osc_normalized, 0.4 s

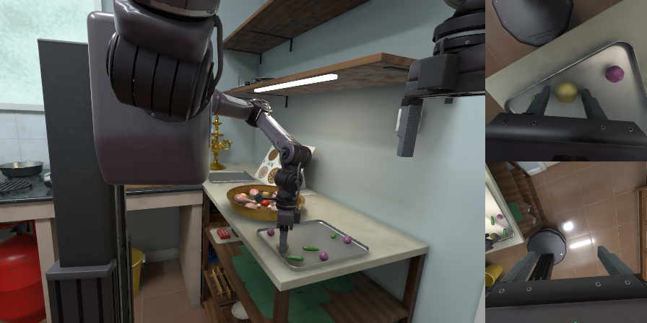R 421 -292 373, 0 0 -100, 0 -100 0, 110. L 379 124 20, -1 0 -100, 34 94 0, 56. Base. Camera 120 -542 410, 17 97 -19, 99 -16 5

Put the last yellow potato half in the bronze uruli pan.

[0.000, 0.000, 0.000, 0.000, 0.000, 0.000, -1.00, -0.001, 0.001, -0.004, -0.004, -0.010, -0.001, 0.11, 0.000, 0.000, 0.000]
